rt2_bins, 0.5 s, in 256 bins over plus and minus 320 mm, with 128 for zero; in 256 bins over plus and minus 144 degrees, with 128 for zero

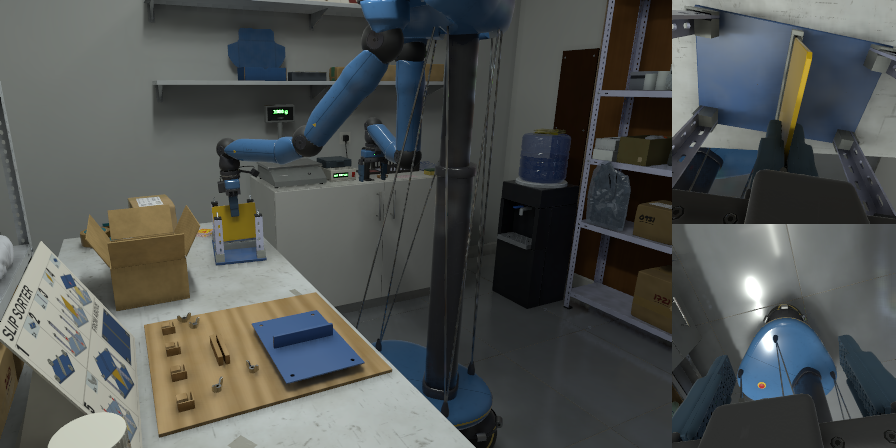R 260 -442 187, 0 0 -100, -78 -62 0, 94. L 619 123 146, -4 -2 -100, 57 -82 0, 7. Base. Camera -219 1535 573, 30 -91 -28, -95 -31 0

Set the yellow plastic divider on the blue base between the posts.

0 128 128 128 128 128 128 0 128 128 124 128 128 128 254 128 128 128
